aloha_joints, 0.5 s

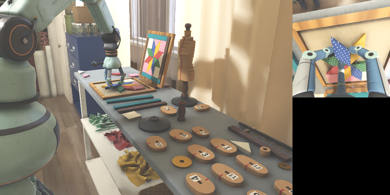R joints -44 50 81 -7 44 -3, 402 412 36, -1 -1 -100, 61 79 -1, 44, tips 0 -31 146, 27 15 147, -25 15 147. Torso joints 286. Base. Camera 29 -767 394, 41 85 -33, 90 -43 -1
[-0.768, 0.878, 1.420, -0.126, 0.766, -0.055, 0.31, 0.000, -0.031, 0.146, 0.027, 0.015, 0.147, -0.025, 0.015, 0.147, 0.286, 0.000, 0.000, 0.000]

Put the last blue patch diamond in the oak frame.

[-0.765, 0.886, 1.405, -0.125, 0.772, -0.059, 0.30, 0.000, -0.031, 0.146, 0.027, 0.016, 0.147, -0.026, 0.015, 0.147, 0.286, 0.000, 0.000, 0.000]
